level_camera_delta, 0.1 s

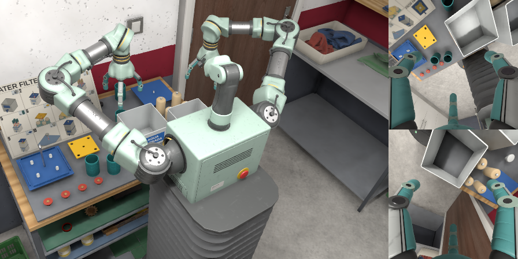R 151 952 1347, -1 100 0, -58 0 82, 139, tips 0 -77 147, 67 39 147, -67 39 147. L -173 905 1125, 0 100 0, 84 0 55, 131, tips 0 74 147, 63 -37 147, -63 -37 147. Base. Camera 2065, 7 68 73, 99 -11 0

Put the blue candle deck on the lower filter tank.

R499500499500500500490t500508502i489494503m511494503 L447528480500504500484t500492500i491505500m509505500 B500500500
